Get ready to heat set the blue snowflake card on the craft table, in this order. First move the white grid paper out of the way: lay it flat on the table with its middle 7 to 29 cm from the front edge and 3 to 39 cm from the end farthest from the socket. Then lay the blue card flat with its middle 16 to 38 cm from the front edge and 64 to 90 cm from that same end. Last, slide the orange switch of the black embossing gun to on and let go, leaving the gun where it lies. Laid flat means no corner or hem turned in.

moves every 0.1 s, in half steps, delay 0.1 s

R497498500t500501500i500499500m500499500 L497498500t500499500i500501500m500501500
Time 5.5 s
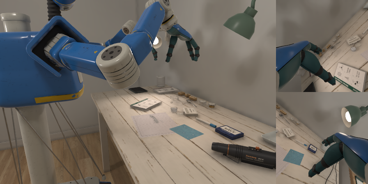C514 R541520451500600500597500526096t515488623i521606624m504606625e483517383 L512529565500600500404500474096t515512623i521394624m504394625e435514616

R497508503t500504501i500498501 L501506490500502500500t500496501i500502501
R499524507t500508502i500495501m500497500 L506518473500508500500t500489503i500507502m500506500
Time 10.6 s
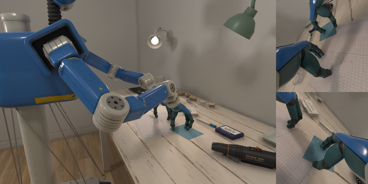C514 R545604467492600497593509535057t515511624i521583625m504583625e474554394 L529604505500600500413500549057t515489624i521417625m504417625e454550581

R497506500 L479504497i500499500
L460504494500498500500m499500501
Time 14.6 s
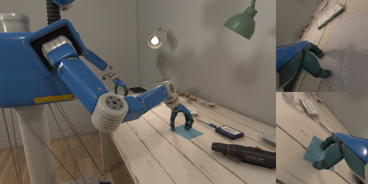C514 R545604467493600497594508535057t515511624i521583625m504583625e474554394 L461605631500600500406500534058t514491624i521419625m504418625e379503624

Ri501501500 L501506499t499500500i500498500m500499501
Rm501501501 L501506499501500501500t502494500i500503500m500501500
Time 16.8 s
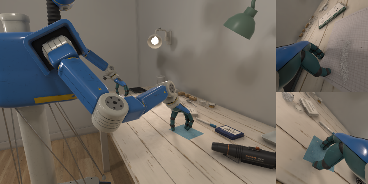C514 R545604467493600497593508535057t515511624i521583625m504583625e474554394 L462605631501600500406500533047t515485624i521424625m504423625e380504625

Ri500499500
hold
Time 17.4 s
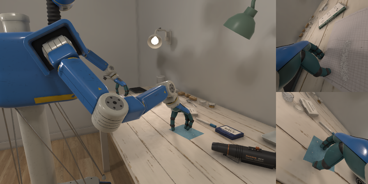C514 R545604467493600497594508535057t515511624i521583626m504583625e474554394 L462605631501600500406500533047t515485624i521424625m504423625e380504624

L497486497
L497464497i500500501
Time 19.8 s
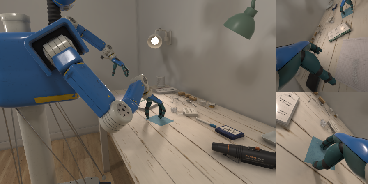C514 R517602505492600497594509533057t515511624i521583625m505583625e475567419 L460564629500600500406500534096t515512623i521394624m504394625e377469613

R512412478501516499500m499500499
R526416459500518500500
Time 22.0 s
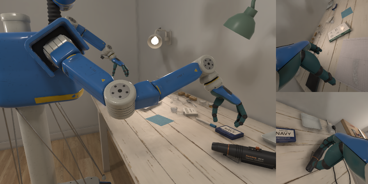C514 R579576417495600503591506459057t516511624i521583625m504583625e483544396 L460564629500600500406500534096t515512623i521394624m504394625e377469613

R543534437499506499500
R526542462
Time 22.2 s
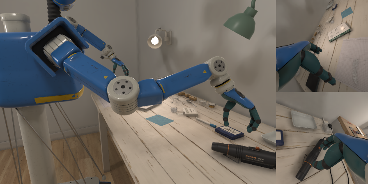C514 R585577409495600503589506454057t516511624i521583625m504583625e486541397 L460564629500600500406500534096t515512623i521394624m504394625e377469613

R510540482
R500524497
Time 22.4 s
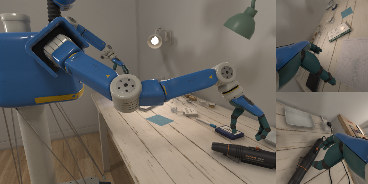C514 R589582404495600503588506453057t516511624i521583625m504583625e487541399 L460564629500600500406500534096t515512623i521394624m504394625e377469613

hold
hold
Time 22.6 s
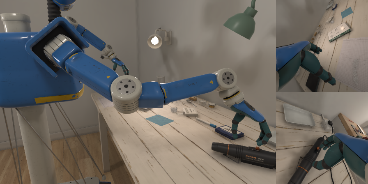C514 R589585403495600503588506453057t516511624i521583625m504583625e487542400 L460564629500600500406500534096t515512623i521394624m504394625e377469613

hold
hold
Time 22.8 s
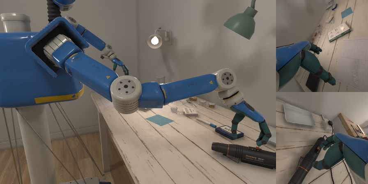C514 R589585403495600502588505453057t516511624i521583625m504583625e487542400 L460564629500600500406500534096t515512623i521394624m504394625e377469613

hold
R499498499
R498498496
hold
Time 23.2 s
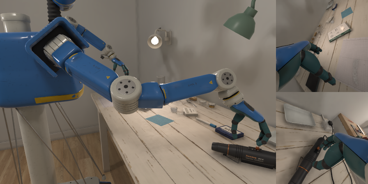C514 R589586403495600502588505453057t516511624i521583625m504583625e487542400 L460564629500600500406500534096t515512623i521394624m504394625e377469613

hold
hold
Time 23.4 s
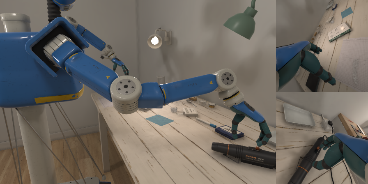C514 R589586403495600502588505453057t516511624i521583625m504583625e487542400 L460564629500600500406500534096t515512623i521394624m504394625e377469613

R497500500
R497504500
R499508499
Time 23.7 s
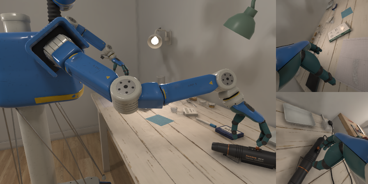C514 R589586403495600502588505453057t516511624i521583625m504583625e487542400 L460564629500600500406500534096t515512623i521394624m504394625e377469613

R499508499
R499510499
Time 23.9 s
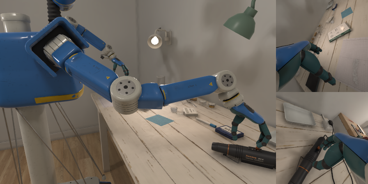C514 R589587403495600502588505453057t516511624i521583625m504583625e487542400 L460564629500600500406500534096t515512623i521394624m504394625e377469613

R499510499
R499508499
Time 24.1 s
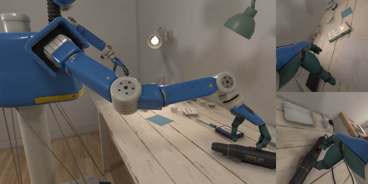C514 R589589403495600502588505453057t516511624i521583625m504583625e487543400 L460564629500600500406500534096t515512623i521394624m504394625e377469613

R497508500
R497496500
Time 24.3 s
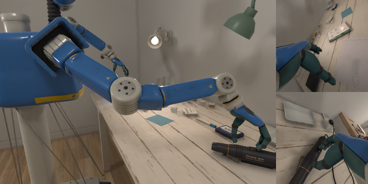C514 R589589403496600502588505453057t516511624i521582625m504583625e487543400 L460564629500600500406500534096t515512623i521394624m504394625e377469613

R499496499
hold
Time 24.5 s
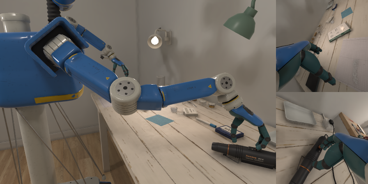C514 R589589403496600502588505453057t516511624i521583625m504583625e486543400 L460564629500600500406500534096t515512623i521394624m504394625e377469613

hold
hold
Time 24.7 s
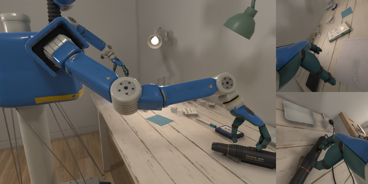C514 R589589403495600502588505453057t516511624i521582625m504583625e487543400 L460564629500600500406500534096t515512623i521394624m504394625e377469613

hold
R497500500
R497506500
R497510500
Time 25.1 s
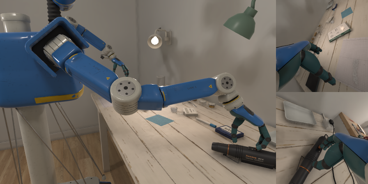C514 R589589403496600502588505453057t516511624i521583625m504583625e486543400 L460564629500600500406500534096t515512623i521394624m504394625e377469613

R496510502
R493510502
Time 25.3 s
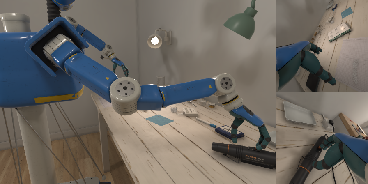C514 R589589403496600502588504453057t516511624i520583625m504583625e486543400 L460564629500600500406500534096t515512623i521394624m504394625e377469613

R492510503i501500501
R489510503
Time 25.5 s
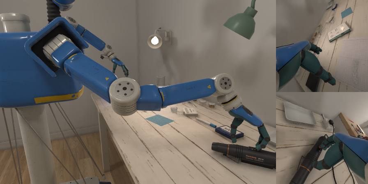C514 R589589403497600502588504453058t516511624i520584625m504583625e486544400 L460564629500600500406500534096t515512623i521394624m504394625e377469613

R486512506i502498501
R486512506
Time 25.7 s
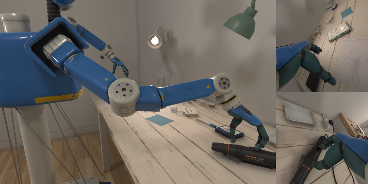C514 R588589404497600502588504453059t516511624i521586626m504583625e485544399 L460564629500600500406500534096t515512623i521394624m504394625e377469613

R486510506i501495500
R489512503i501496500
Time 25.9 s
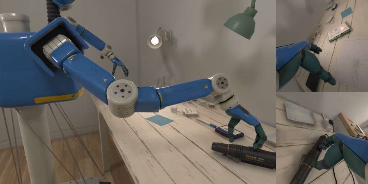C514 R587589405497600502588503453058t515511624i521585626m504583625e484545399 L460564629500600500406500534096t515512623i521394624m504394625e377469613

R492512503
R493510502i501498500
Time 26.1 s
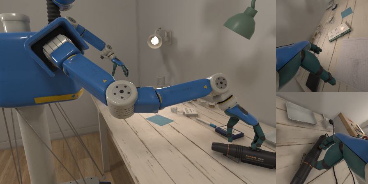C514 R586589405497600502588503453057t515511624i521583626m504583625e484546398 L460564629500600500406500534096t515512623i521394624m504394625e377469613

hold
hold
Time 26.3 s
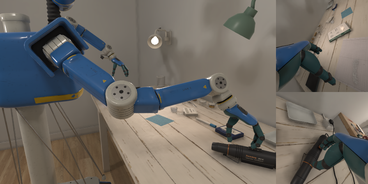C514 R586589405497600502588503453058t515511624i522584625m504583625e483546398 L460564629500600500406500534096t515512623i521394624m504394625e377469613

R496488502
R494460500t500494500i500503500m500506500
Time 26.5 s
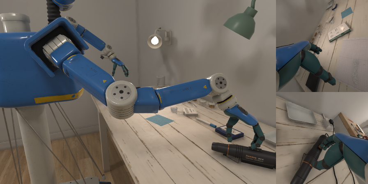C514 R585589405497600502588504453058t515511624i522583625m504583625e483546398 L460564629500600500406500534096t515512623i521394624m504394625e377469613

R497424500t500482500i499518500m500518500
R492402500t500480500i499521500m500521501
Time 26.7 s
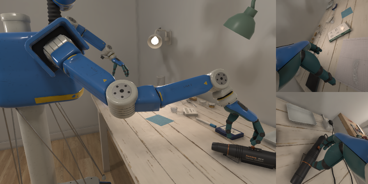C514 R585584405496600502588505453063t515508624i522585626m504587625e484545397 L460564629500600500406500534096t515512623i521394624m504394625e377469613

R473394503t500484499m500516500
R455400508i500507498
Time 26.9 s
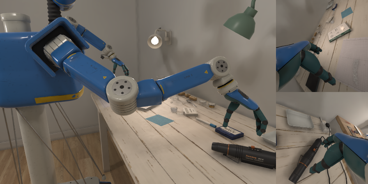C514 R584573406496600502588505453094t515492624i521601625m504602626e484541396 L460564629500600500406500534096t515512623i521394624m504394625e377469613

R437416511t500497499
R426430514
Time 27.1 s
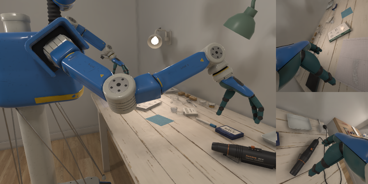C514 R579563407496600502588505453096t515489623i521604625m504606625e483539392 L460564629500600500406500534096t515512623i521394624m504394625e377469613

R431452511
R447468509i500501500
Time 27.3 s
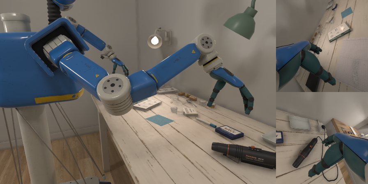C514 R571556408496600502588504454096t515488623i521605624m504606625e480538388 L460564629500600500406500534096t515512623i521394624m504394625e377469613

R469484505
R490494502
